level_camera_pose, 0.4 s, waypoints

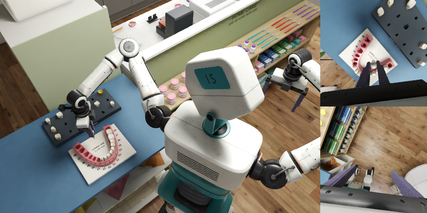R 490 942 736, 0 100 0, 84 0 -54, 128. L -369 1076 682, 0 100 1, -8 -1 100, 21. Base. Camera 1235, -3 79 61, 100 4 0
R622735434500600500584500446128 L408769420500600501492499600021 B500500500

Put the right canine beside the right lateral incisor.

L413772396500600500514500599000
